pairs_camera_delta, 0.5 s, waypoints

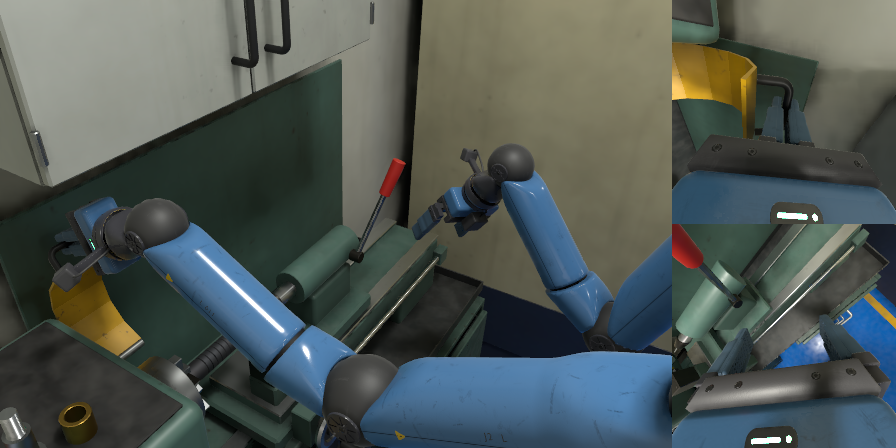R 205 11 1160, -39 48 79, 89 -4 46, 94. L -388 24 863, -76 8 64, -34 -89 -29, 10. Camera 1825, -1 -84 -54

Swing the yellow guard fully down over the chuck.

R: position x=+0 y=+0 z=+0 rotation rx=+0.1 ry=-0.1 rz=+0.1 | L: position x=+100 y=+32 z=-51 rotation rx=+0.8 ry=+0.0 rz=-0.2 grip=-10
